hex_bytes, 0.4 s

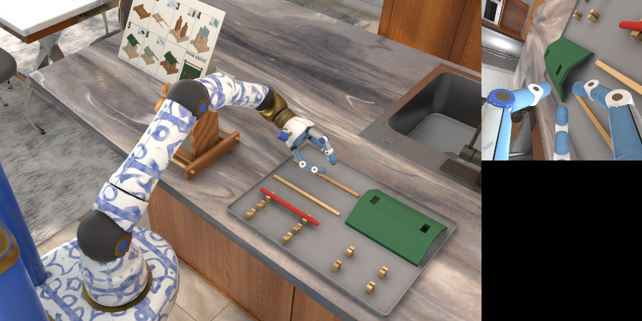R 224 919 1011, 66 35 -66, -22 94 27, 32, tips 0 -24 146, 21 12 147, -21 12 147. Base. Camera 1941, 0 67 74, 100 0 0

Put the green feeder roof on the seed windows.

6FD897AA09B4789774C5D800800800800800800800800800800800800
